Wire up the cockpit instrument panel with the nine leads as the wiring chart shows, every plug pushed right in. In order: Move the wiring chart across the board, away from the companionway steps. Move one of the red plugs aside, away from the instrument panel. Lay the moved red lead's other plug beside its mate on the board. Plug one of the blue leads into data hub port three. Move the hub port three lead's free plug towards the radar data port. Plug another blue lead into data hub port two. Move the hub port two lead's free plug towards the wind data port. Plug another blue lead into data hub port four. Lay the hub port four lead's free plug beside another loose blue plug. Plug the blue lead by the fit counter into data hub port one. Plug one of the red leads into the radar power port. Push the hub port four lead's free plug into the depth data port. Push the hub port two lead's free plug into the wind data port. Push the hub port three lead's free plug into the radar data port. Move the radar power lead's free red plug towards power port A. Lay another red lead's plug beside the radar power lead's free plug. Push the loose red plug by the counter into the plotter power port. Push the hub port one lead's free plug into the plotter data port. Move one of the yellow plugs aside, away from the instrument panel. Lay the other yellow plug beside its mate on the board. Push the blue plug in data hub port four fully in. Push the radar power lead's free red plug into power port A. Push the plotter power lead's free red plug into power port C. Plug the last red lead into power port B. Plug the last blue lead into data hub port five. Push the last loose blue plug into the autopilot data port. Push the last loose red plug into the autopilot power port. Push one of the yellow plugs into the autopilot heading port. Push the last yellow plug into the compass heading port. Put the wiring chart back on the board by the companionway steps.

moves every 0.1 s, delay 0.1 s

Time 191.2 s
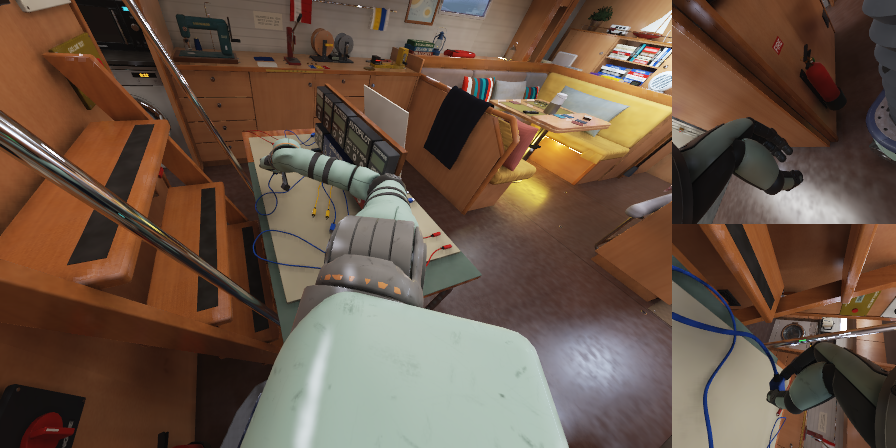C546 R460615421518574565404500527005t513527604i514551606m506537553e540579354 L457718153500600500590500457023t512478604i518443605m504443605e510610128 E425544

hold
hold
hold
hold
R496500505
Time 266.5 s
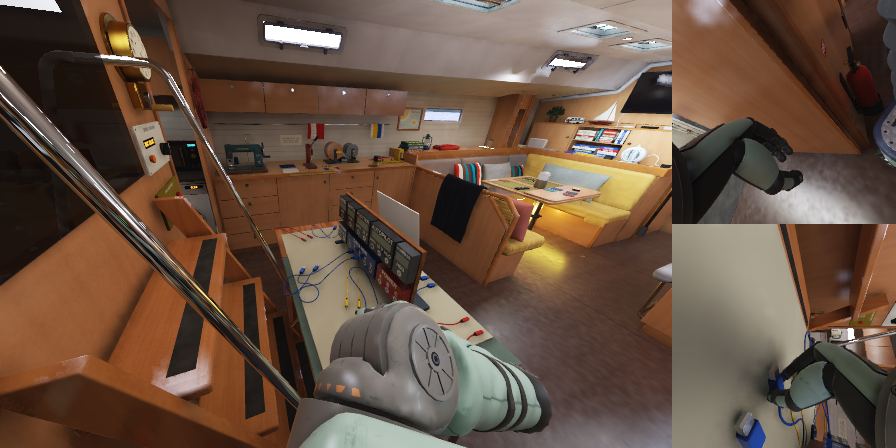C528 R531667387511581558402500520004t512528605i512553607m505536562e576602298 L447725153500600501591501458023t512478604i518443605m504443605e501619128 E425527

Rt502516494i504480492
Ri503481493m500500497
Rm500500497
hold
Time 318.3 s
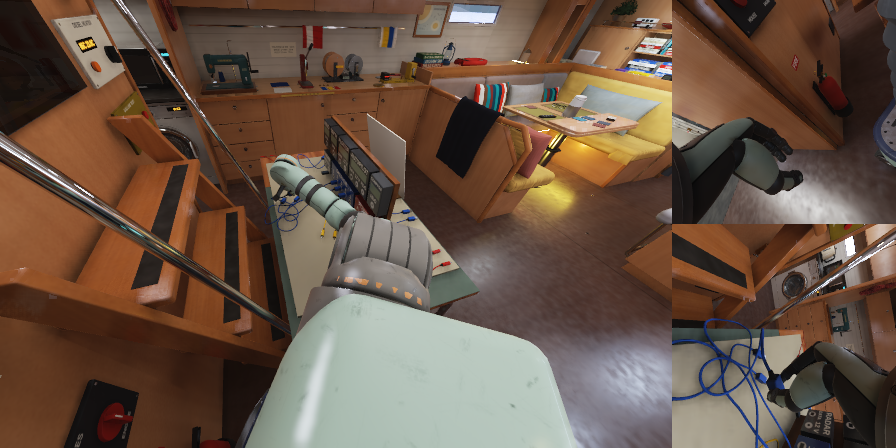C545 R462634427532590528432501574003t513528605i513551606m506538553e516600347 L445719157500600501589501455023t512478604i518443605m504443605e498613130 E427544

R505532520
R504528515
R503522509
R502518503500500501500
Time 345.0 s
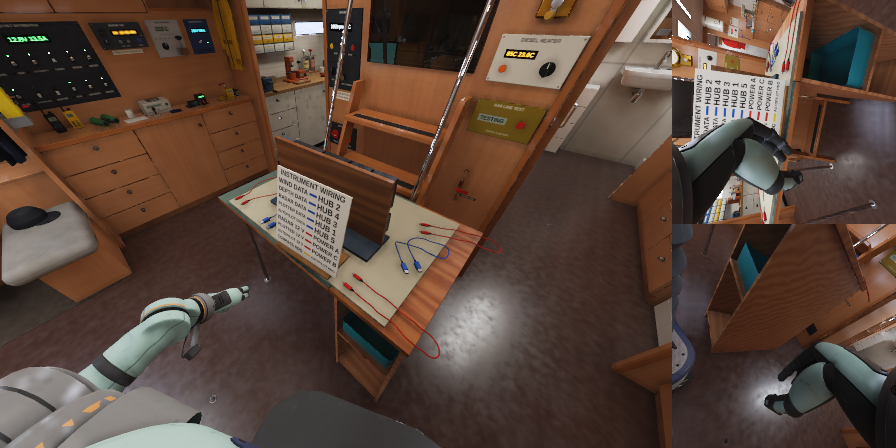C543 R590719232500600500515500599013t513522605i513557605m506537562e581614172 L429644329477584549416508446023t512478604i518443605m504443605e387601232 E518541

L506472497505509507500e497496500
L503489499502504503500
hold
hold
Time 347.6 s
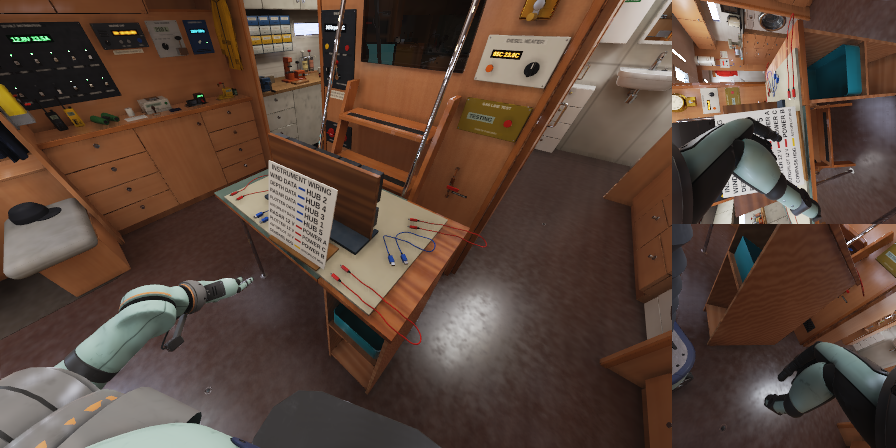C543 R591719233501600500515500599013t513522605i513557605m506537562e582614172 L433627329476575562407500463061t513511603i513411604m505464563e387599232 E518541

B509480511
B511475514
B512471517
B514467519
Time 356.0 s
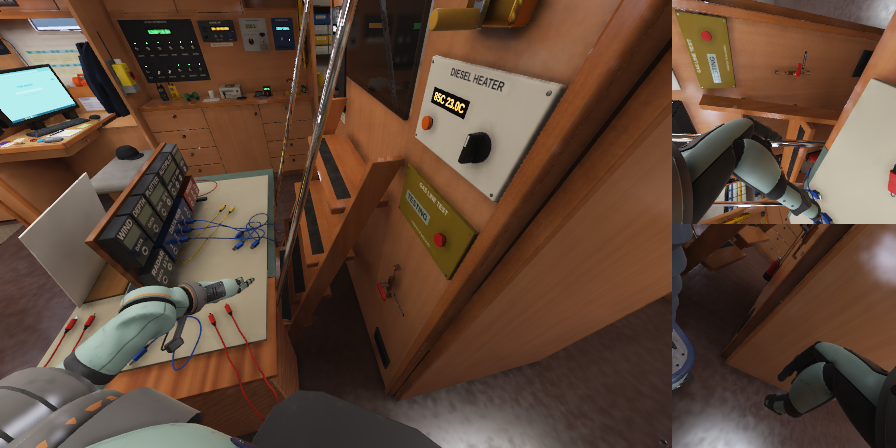C543 R590720233500600500515500599013t513522605i513557605m506537562e581614173 L432626328475574562407500463061t513511603i513411604m505464563e386599232 E518541

E532501
E565501
E597502
E617502
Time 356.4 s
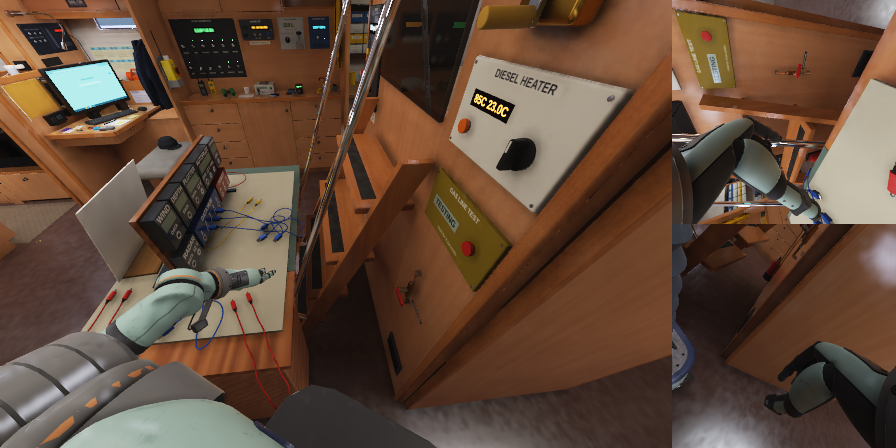C543 R590719222500600500526500597013t513522605i513557605m506537562e574614163 L445626336483574565403500474061t513511603i513411604m505464563e387599245 E525541

E621502
E607502
E578501
hold
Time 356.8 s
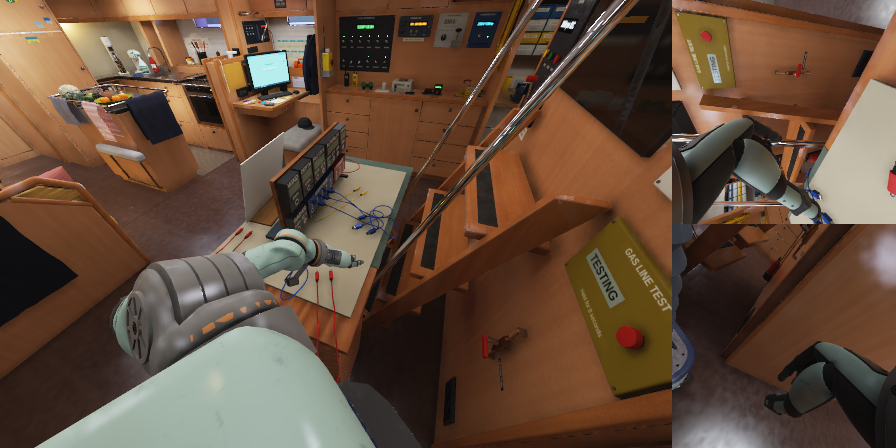C543 R573719176500600500573500569013t513522605i513557605m506537562e529614134 L509626349519574564404500529061t513511603i513411604m505464563e412599303 E556542

hold
hold
hold
hold
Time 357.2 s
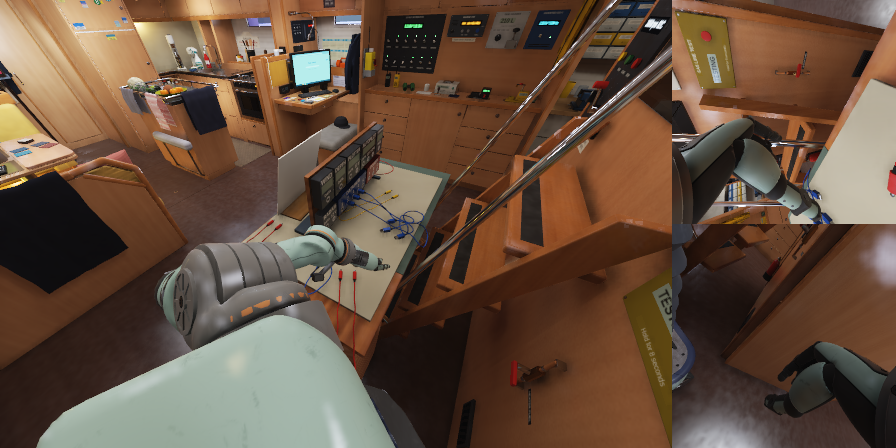C543 R567720169500600500580500561013t513522605i513557605m506537562e519614132 L521626348526574562408500538061t513511603i513411604m505464563e420599311 E562542

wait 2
L496500502500495500500t500490501i500505501
L491502504500489500500t500485501i500510501
L484504507500482500500t500485501i500511501
L478506509500475500500t500487500i500513500
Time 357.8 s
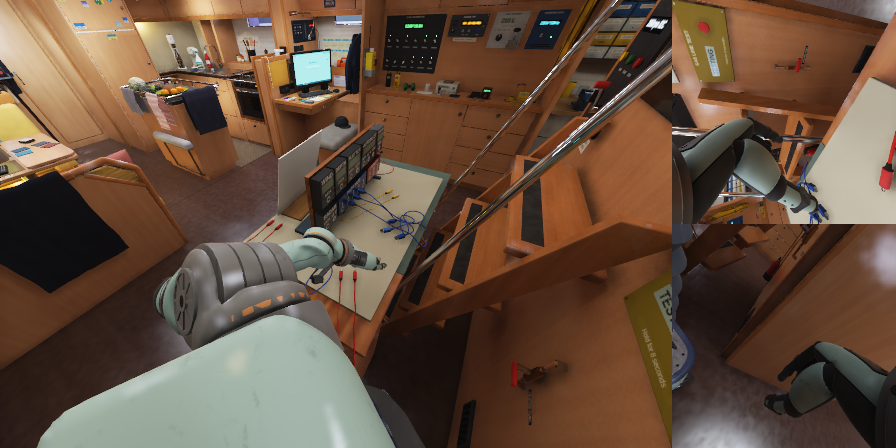C543 R567719169500600500580500561013t513522605i513557605m506537562e519614132 L519627348521574564405500531050t513503604i513416605m505464563e420602307 E562542

L474507511500470500500t500487500i500513500
L472507512500468501500t500486500i500513500e525529449
L472507512500467501500t500488500i500512500e531528453
L472508513501467501500t500501500i500503500e529521466
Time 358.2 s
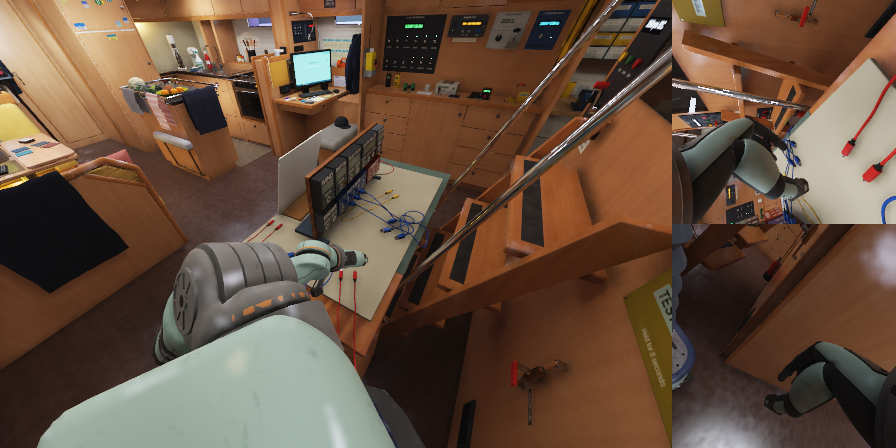C543 R567720169500600500580500561013t513522605i513557605m506537562e519614132 L507630353493575566401500489026t513487605i513432605m505464563e427613287 E562542

L472509514501467501500t500492498i501510498m500500499e520513483
L471508514500467501500t499500500i500502500m500500499e514508496
L471508515500467501500t500497500i500504500m500499500e513507504
L471508516500467501500t500497500i500503500m500500501e513508510
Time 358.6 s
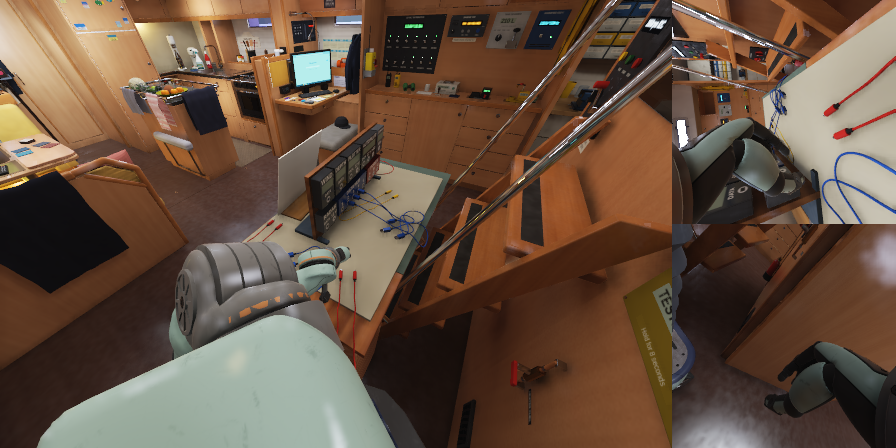C543 R567720169500600500580500561013t513522605i513557605m506537562e518614132 L493634359462575555418500443014t513480604i513442604m505464562e435619279 E562542

L471507516501467501500t502481495i502519495m500500498e513508514
L471507516501467501500t500499500i499500500m500501500e514508516
L470507516500467501500t501488497i501510497m500500499e515507519
L470507516500467500500t499509502i499491502m500500501e519508518
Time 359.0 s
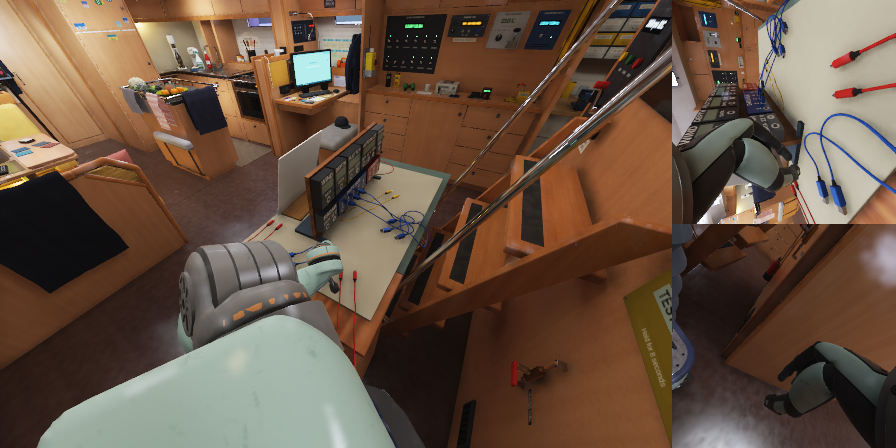C543 R567720169500600500580500561013t513522605i513557605m506537562e519614132 L479638364441575530455500411000t514470602i514452603m505464561e440622284 E562542

L470507516500468500500i499494502e521508518
L470508516500468501500e526508517
L472510515500471501500e528508515
L477513512500475501500e524506513
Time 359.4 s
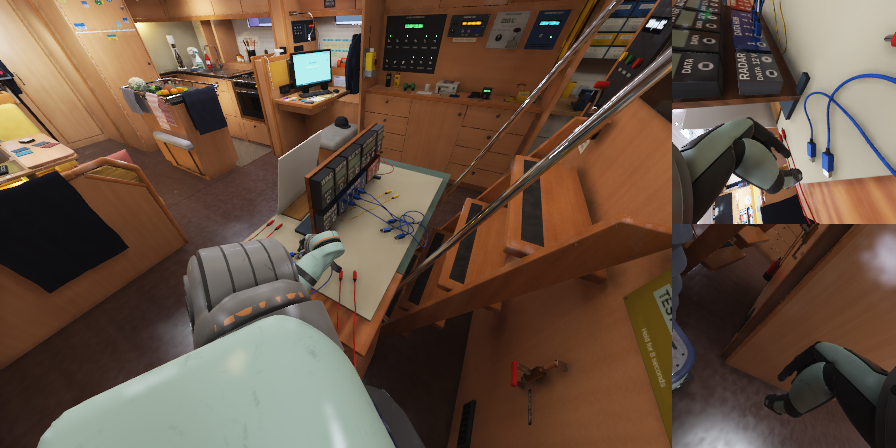C543 R567720169500600500580500561013t513522605i513557605m506537562e519614132 L464643370434575498502500400011t513477604i513444605m505464562e450625292 E562542

L484517508500483501500
L491520504501491501500
L496517502501496500500
L499512501
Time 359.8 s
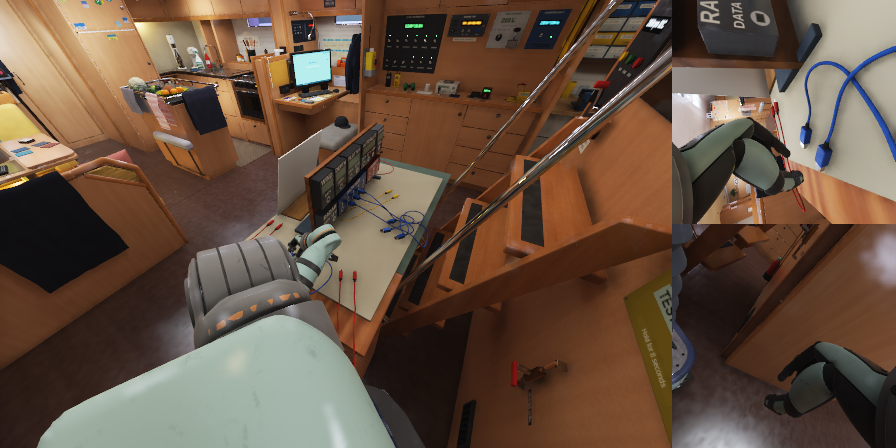C543 R567720168500600500580500561013t513522605i513557605m506537562e518614132 L457650373436574480529500404013t513479604i513443606m505464562e456626295 E562542

L501505500
L501501500
hold
hold
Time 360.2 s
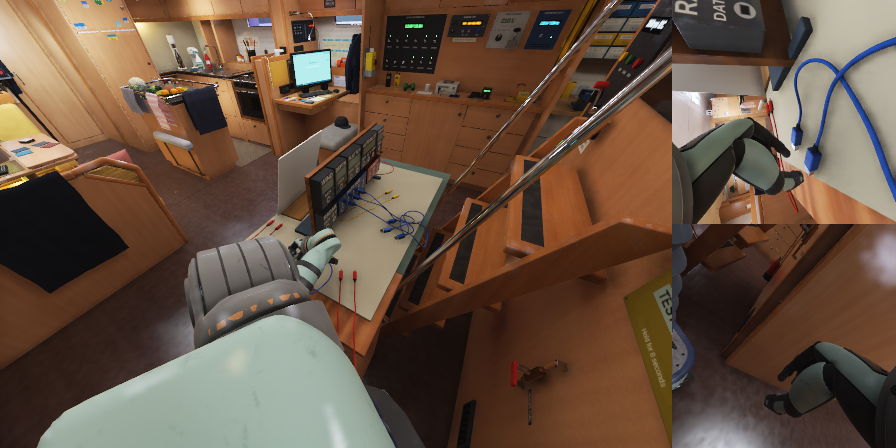C543 R567720169500600500580500561013t513522605i513557605m506537562e519614132 L457654373436574480530500405013t513479604i513443606m505464562e456626295 E562542

hold
hold
L501503500
L502509499500501500500
L502512499
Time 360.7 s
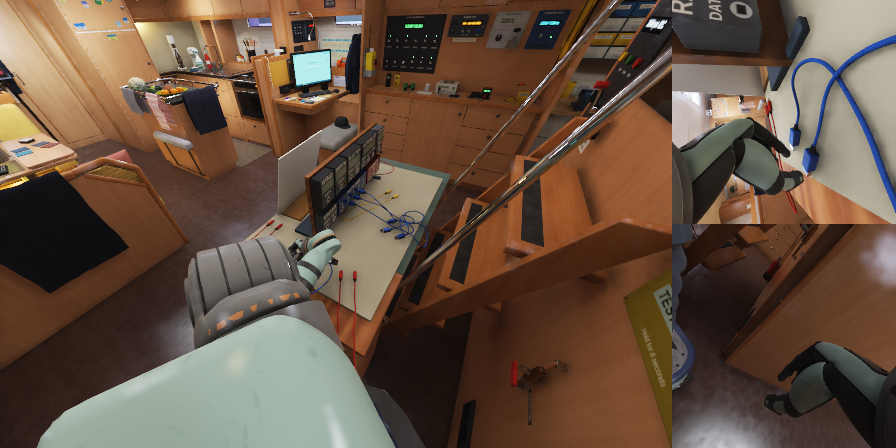C543 R567720169500600500580500561013t513522605i513557605m506537562e519614132 L457655373436574480530500405013t513479604i513443606m505464562e456626295 E562542

L502513500
L501511500
L501507500
L501503500
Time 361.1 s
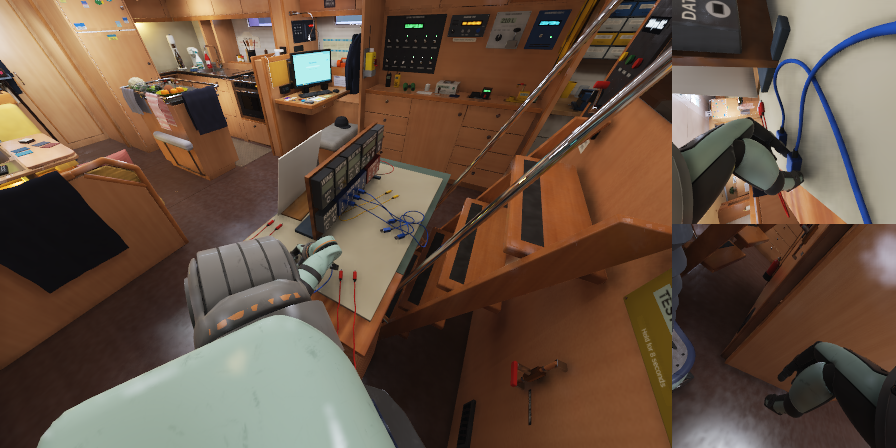C543 R567720169500600500580500561013t513522605i513557605m506537562e519614132 L457661373436574481529500404013t513479604i513443606m505464562e456626295 E562542

hold
Lt500497500i500504500
Lt501495500i501506500
hold
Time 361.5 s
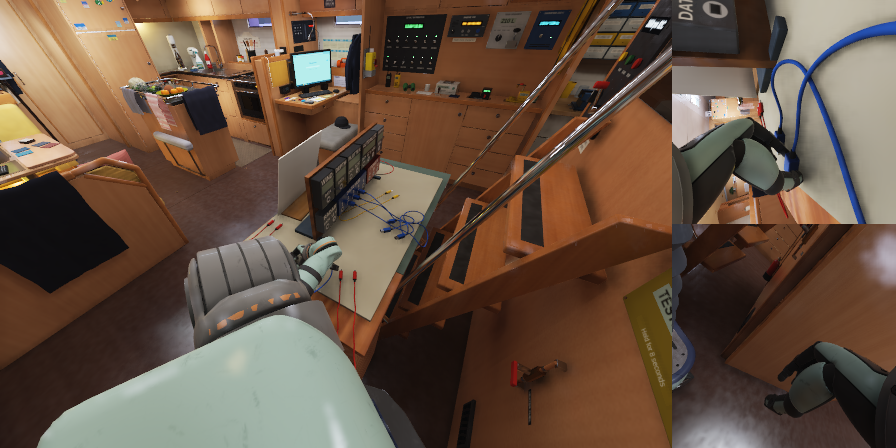C543 R567720169500600500580500561013t513522605i513557605m506537562e519614132 L457661373436574481529500404012t512478604i512443606m505464562e456626295 E562542

Lt500496500i501508499
Lt500496500i501509499
Lt500496500i501509499
Lt500498500i501509499
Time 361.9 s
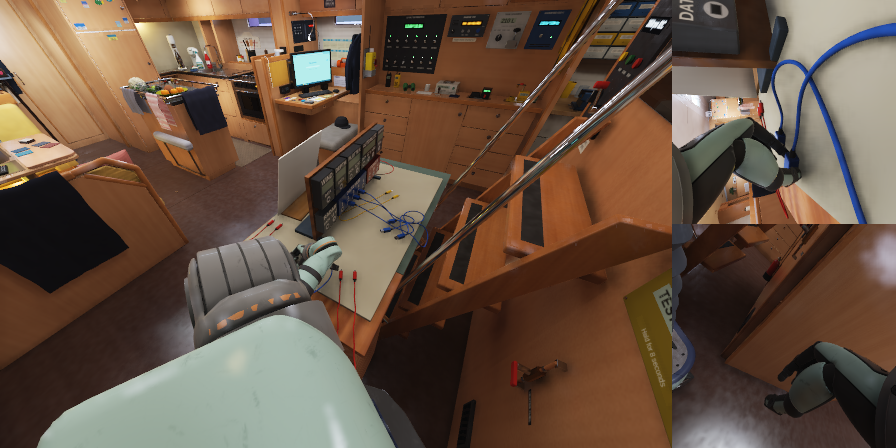C543 R567720169500600500580500561013t513522605i513557605m506537562e519614132 L457661373436574481529501404006t512474604i513447606m505464562e456626295 E562542

Lt500497499i501508498
Lt501491497i502514495m500500498
Lt502485494i504519492m500500497
Lt502485494i504519492
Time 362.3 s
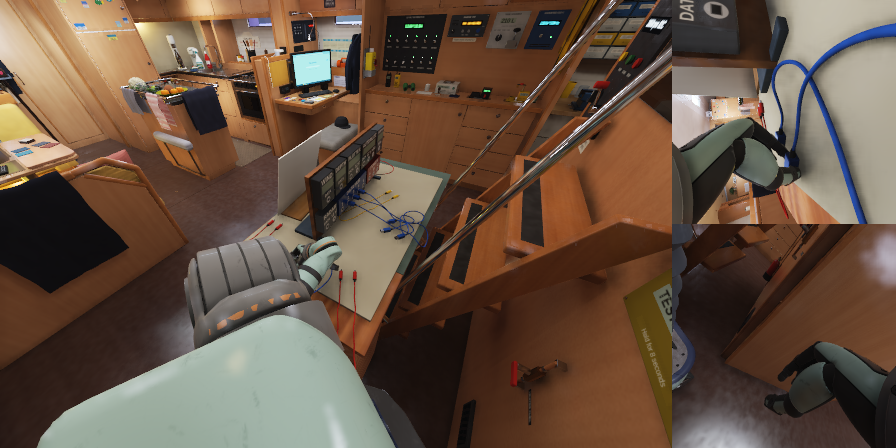C543 R567720169500600500580500561013t513522605i513557605m506537562e519614132 L457661373436574481529501404004t513473604i513449606m505463561e456626295 E562542

Lt501484495i503520493m500500497
Lt502486495i502520492m500500497
hold
Lt502486495i502517493m500500497
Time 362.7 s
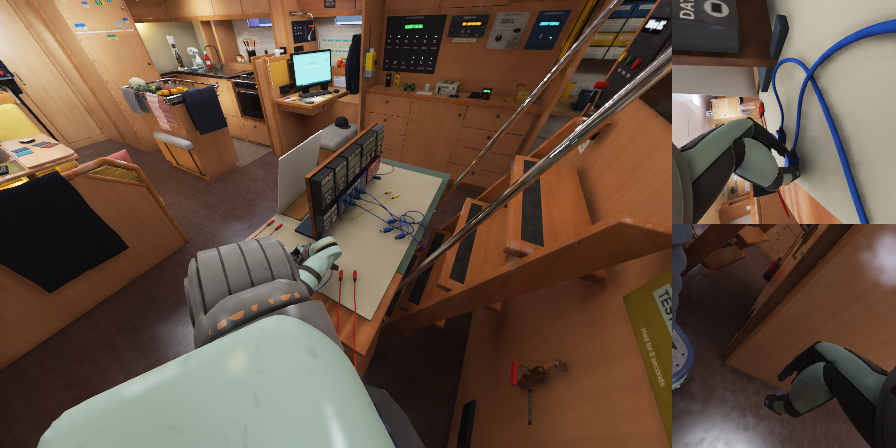C543 R567720169500600500580500561013t513522605i513557605m506537562e519614132 L457661373436574481529501404003t512472604i514449606m505463558e456626295 E562542

Lt502485495i497518492
L504506501498501499500m500500498
Lm500500498
hold
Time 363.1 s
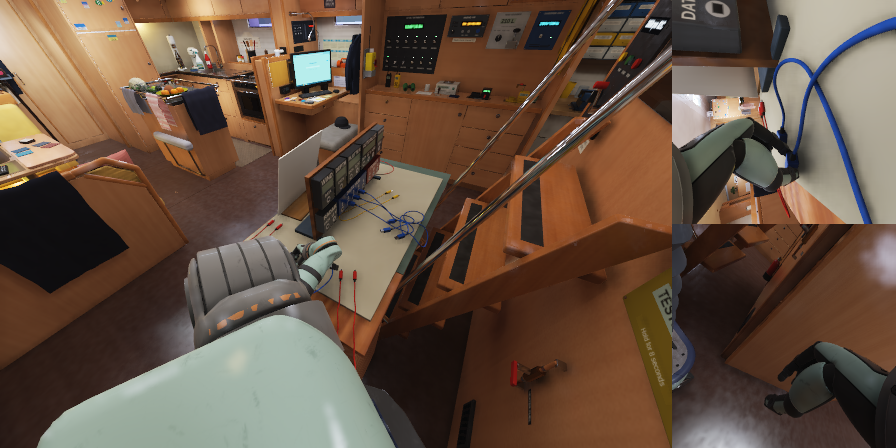C543 R567720169500600500580500561013t513522605i513557605m506537562e519614132 L457661373435574481529501404003t510472604i516450606m505463555e456626295 E562542

L502503500
L502500500m500499499
L502496500
L502485500
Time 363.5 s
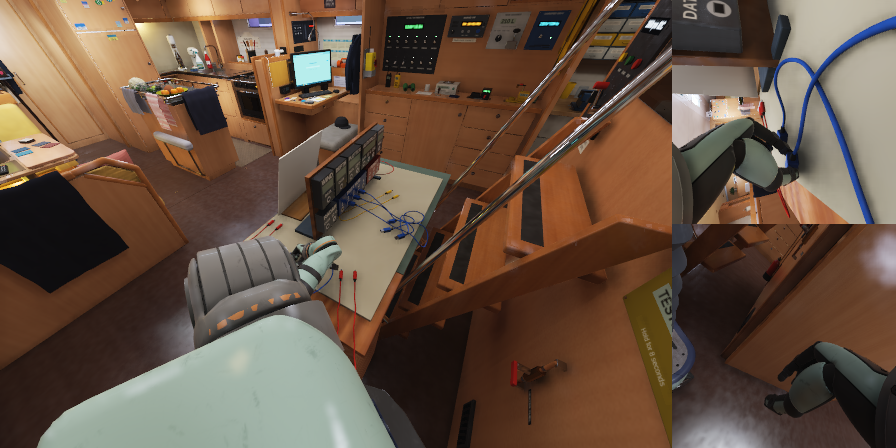C543 R567720169500600500580500561013t513522605i513557605m506537562e519614132 L457660373436574481529500404003t510472604i518450606m505463553e456626295 E562542

L501473500t503488497i498513495e501500502
L501463500500501500500t503491497i497511496e501500503
L501457500500503500500t503489497i498512496e503500504
L504456499500505501500t503487496i500515495e504500504
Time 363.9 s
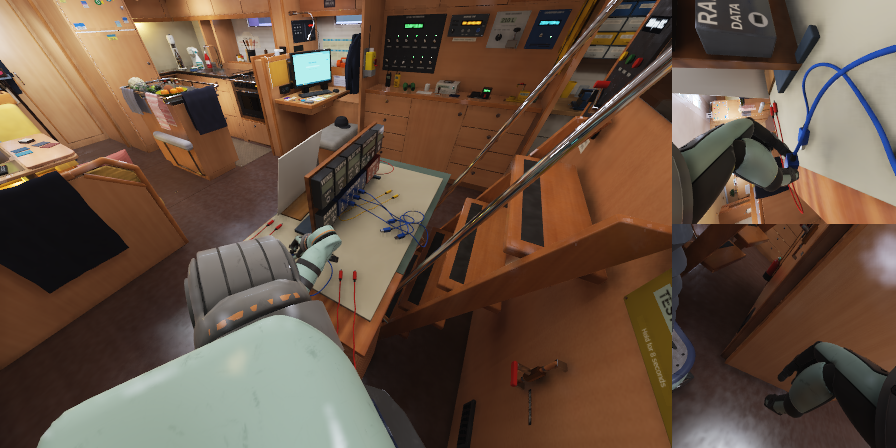C543 R567719169500600500580500561013t513522605i513557605m506537562e518614132 L457648373436575482527500404004t510473604i515450606m505462553e456626295 E562542

L510459499500508501500t503485495i502517493e505500505
L523469498500510501500t502483494i502518492e510501505
L536481497500511501500e515503505
L545491496500511500500t502484495e519503504
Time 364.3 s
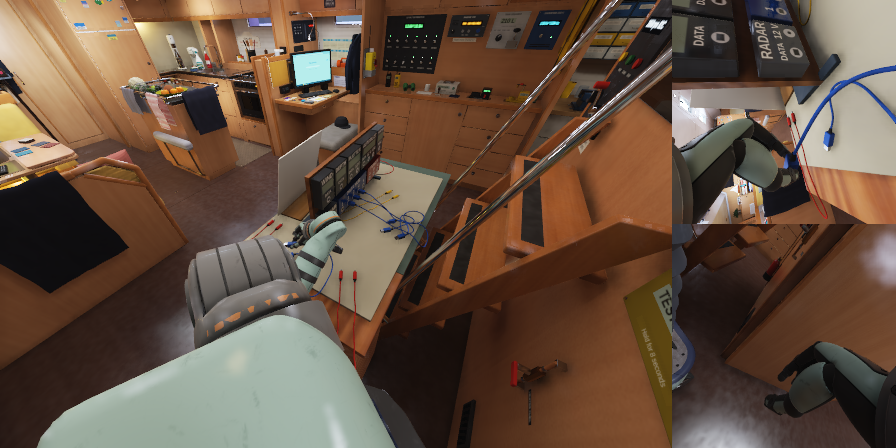C543 R567720169500600500580500561013t513522605i513557605m506537562e519614132 L463634372434575489516500401004t509473604i514451606m505462553e459627297 E562542

L551497496499511500500e523503504
L553499496499511500500t503485496i503516494e524502505
L552500497500511500500t503483495i503517493e523501506
L549501504500511500500t503482494e520499511
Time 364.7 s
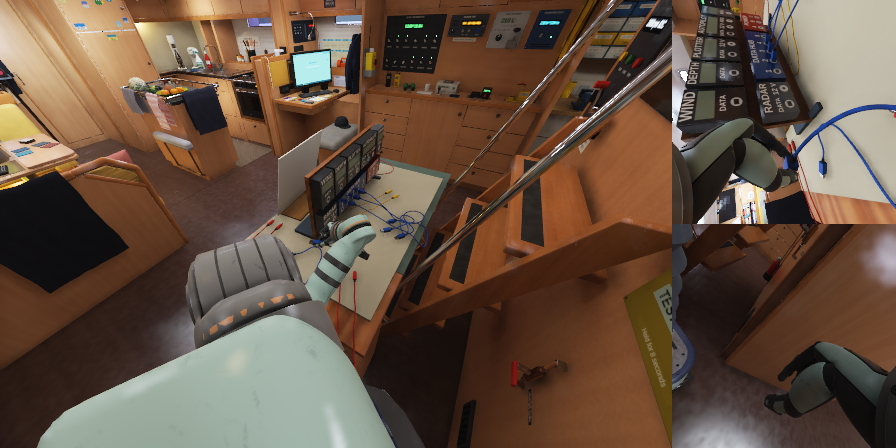C543 R567719169500600500580500561013t513522605i513557605m506537562e518614132 L484631371433574500499500400004t508474604i513451605m505462553e468628299 E562542

L544502513500511500500e516496518
L536504525500511499500t503483494i503517493e510493526
L530506535500511499500e505490533
L527507542500512499500e502486537
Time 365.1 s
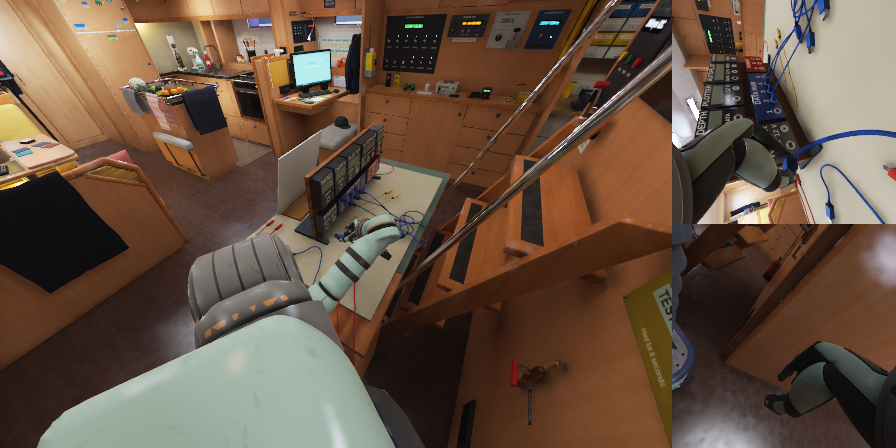C543 R567720169500600500580500561013t513522605i513557605m506537562e518614132 L505633379434574513481500402004t506473604i513451605m505462553e475626306 E562542

L525507545500512499500e501483538
L525506545500512499500e502480537
L525506545500512498500e504478536
L524506544500511498500e505477533
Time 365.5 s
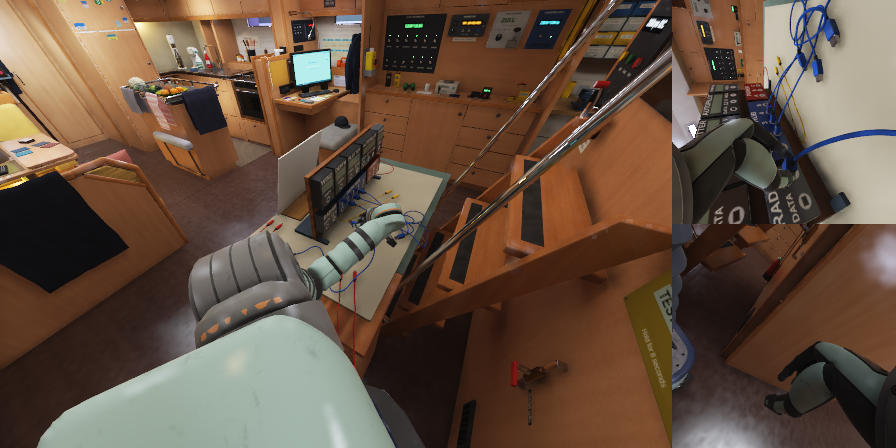C543 R567720168500600500580500561013t513522605i513557605m506537562e518614132 L517636398436573524464499407003t504473603i514452605m505462553e478619322 E562542

L522507542501510498500
L514506535504507497500
L505505526507502496500
L496505517510497495500
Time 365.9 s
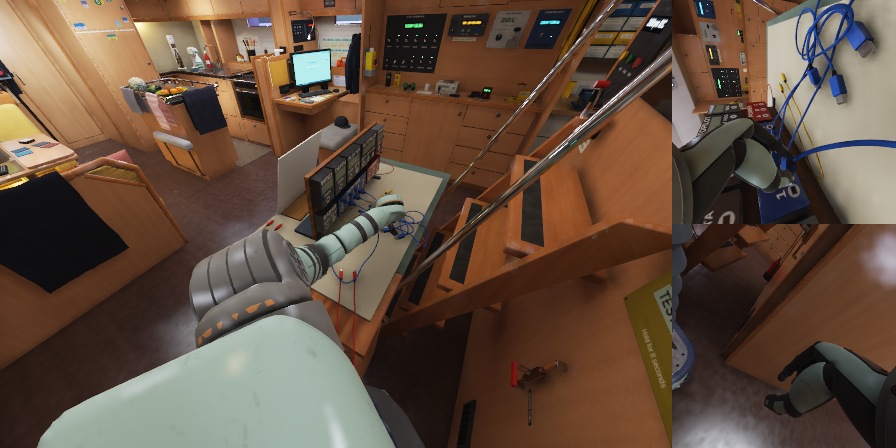C543 R567720168500600500580500561013t513522605i513557605m506537562e518614132 L525640415441573533454503411003t504472603i514452605m505462553e482610335 E562542

L489505511513493494500
L486506507514491494500t506486496i502515494
L485506506514490495500t506485496i502516494
L485505507512491496500t506486496i503515494
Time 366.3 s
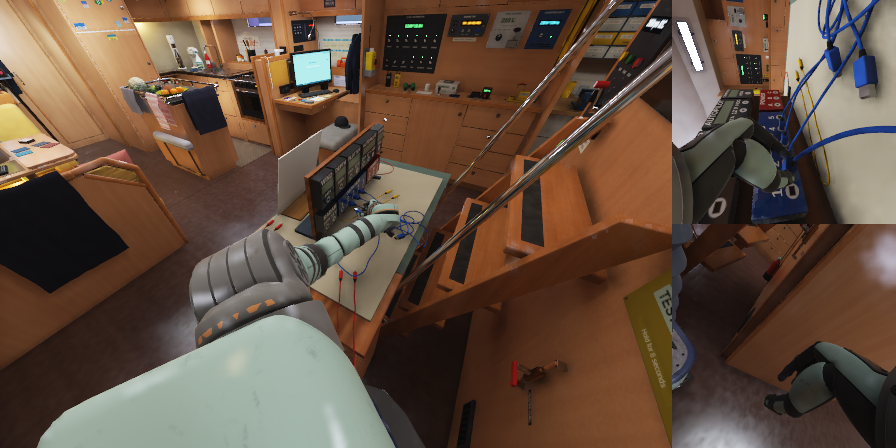C543 R567720168500600500580500561013t513522605i513557605m506537562e518614132 L521643420442571540466524409003t504473603i513452605m505462553e481610335 E562542

L485504507510493496500t506488497i502513495
L486502507508495497500t507492498i502508497
L486500507504497499500t507492499i500507498
L489499505
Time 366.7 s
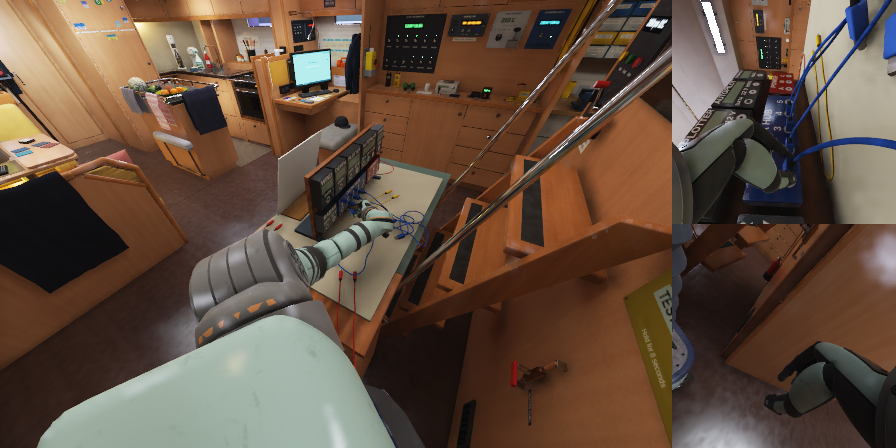C543 R567720168500600500580500561013t513522605i513557605m506537562e518614132 L515645424442568544476537410004t505474604i514452605m505462553e480611334 E562542

L493499503501500500500t504491498
L496498502
hold
hold
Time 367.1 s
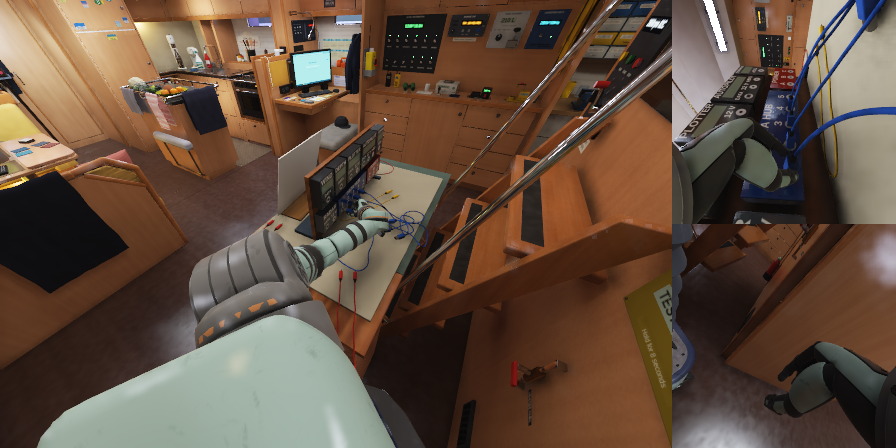C543 R567720168500600500580500561013t513522605i513557605m506537562e518614132 L512645425441568544476538411005t508474604i514451606m505462553e479610334 E562542

L500499499
hold
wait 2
L500498500497501499500
L501498500495502499500
